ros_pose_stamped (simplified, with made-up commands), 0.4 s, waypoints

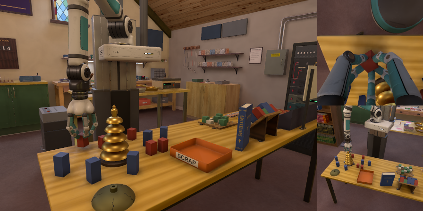R 372 -244 782, 0 0 -100, 68 74 0, 26, tips 0 -23 147, 20 -6 146, 8 19 145, -8 18 145, -21 -6 146. Camera 1189 -279 1055, -89 41 -19, 42 91 2
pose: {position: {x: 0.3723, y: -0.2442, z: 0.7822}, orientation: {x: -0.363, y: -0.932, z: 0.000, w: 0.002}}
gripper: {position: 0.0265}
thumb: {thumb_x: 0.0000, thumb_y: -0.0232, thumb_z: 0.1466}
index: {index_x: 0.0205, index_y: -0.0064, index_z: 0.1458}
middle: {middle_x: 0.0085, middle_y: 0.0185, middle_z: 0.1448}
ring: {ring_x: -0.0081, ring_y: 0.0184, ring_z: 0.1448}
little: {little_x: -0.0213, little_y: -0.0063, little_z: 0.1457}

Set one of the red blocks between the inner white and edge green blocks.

pose: {position: {x: 0.3689, y: -0.1899, z: 0.8375}, orientation: {x: -0.392, y: -0.920, z: 0.000, w: 0.002}}
gripper: {position: 0.0115}
thumb: {thumb_x: 0.0000, thumb_y: -0.0010, thumb_z: 0.1341}
index: {index_x: -0.0069, index_y: 0.0016, index_z: 0.1284}
middle: {middle_x: 0.0008, middle_y: -0.0050, middle_z: 0.1308}
ring: {ring_x: -0.0011, ring_y: -0.0051, ring_z: 0.1308}
little: {little_x: 0.0049, little_y: 0.0010, little_z: 0.1289}
